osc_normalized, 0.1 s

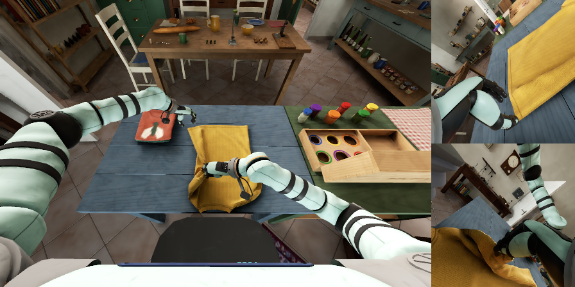R 331 36 882, 10 36 -93, 22 90 38, 0, tips 11 43 103, 18 37 104, 2 43 107. L 604 142 870, 1 0 -100, -49 87 0, 39, tips 13 -14 104, 18 -65 105, 4 -65 105. Base. Head 0 50. Camera 126 10 1393, 56 -1 -83, 0 -100 1

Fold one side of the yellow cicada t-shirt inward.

[-0.007, -0.036, -0.033, 0.028, -0.015, 0.044, 1.00, 0.000, 0.000, 0.000, 0.000, 0.000, 0.000, 0.000, 0.000, 0.000, 0.000, 0.000, 0.000, 0.000, 0.000, 0.000, 0.04, 0.000, 0.000, 0.000, 0.000, 0.000, 0.000, 0.000, 0.000, 0.000, 0.000, 0.000, 0.000, 0.000, 0.000]
